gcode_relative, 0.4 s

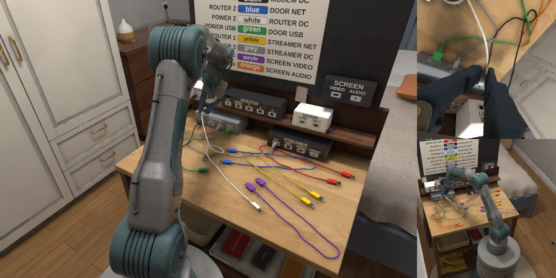R 655 184 125, 6 35 -93, -18 92 34, 11. Base. Camera -217 -268 645, 74 37 -56, 42 -91 -5

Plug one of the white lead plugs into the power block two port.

G91 G1 X17.4 Y8.2 Z-56.6 A0.4 B-0.4 C-15.6 S6.0
